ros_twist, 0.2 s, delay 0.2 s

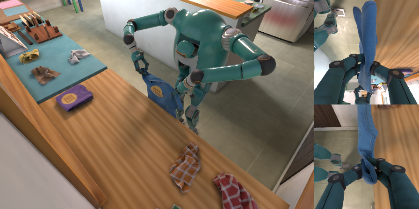R 403 -123 963, 4 66 -75, 100 -1 4, 0, tips 0 -5 142, 12 9 145, -12 7 145. L 406 153 961, 4 -54 -84, 100 1 5, 0, tips 0 1 141, 12 -6 145, -12 -8 145. Base. Camera 1044 667 1761, -46 -48 -74, -72 69 0

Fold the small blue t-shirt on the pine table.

right_twist: {linear: {x: 0.069, y: -0.001, z: -0.097}, angular: {x: -0.07, y: 0.18, z: 0.09}}
right_gripper: {position: 0.000}
right_thumb: {thumb_x: 0.000, thumb_y: 0.000, thumb_z: 0.000}
right_index: {index_x: 0.000, index_y: 0.000, index_z: 0.000}
right_middle: {middle_x: 0.000, middle_y: 0.000, middle_z: 0.000}
left_twist: {linear: {x: 0.072, y: -0.003, z: -0.099}, angular: {x: 0.03, y: 0.19, z: -0.05}}
left_gripper: {position: 0.000}
left_thumb: {thumb_x: 0.000, thumb_y: 0.000, thumb_z: 0.000}
left_index: {index_x: 0.000, index_y: 0.000, index_z: 0.000}
left_middle: {middle_x: 0.000, middle_y: 0.000, middle_z: 0.000}
cmd_vel: {linear: {x: 0.000, y: 0.000}, angular: {z: 0.00}}
